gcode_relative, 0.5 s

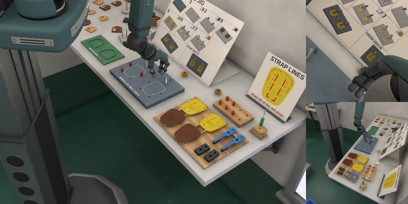R 359 316 890, 0 0 -100, 72 70 0, 22, tips 15 28 124, 24 65 126, 6 65 125. Base. Camera 444 -887 1823, -6 74 -67, 100 10 2

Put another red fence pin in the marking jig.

G91 G1 X105.9 Y-54.6 Z0.1 A-0.2 B-0.1 C-13.5 S21.7
